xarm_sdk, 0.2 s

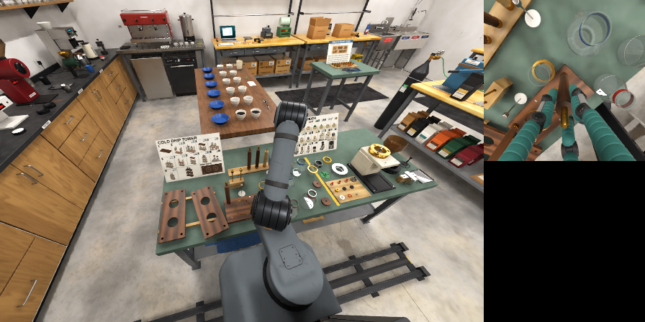R 525 -163 180, 0 -1 -100, -7 -100 1, 27. Base. Camera 18 150 947, 66 -16 -73, -23 -97 0
arm.set_servo_cartesian([524.7, -163.3, 180.2, 179.4, -0.1, -4.2])
arm.set_gripper_position(177)
base.move(0.0, 0.0, 0.0)

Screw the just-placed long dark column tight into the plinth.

arm.set_servo_cartesian([524.4, -162.6, 180.2, 179.4, -0.1, 6.6])
arm.set_gripper_position(251)
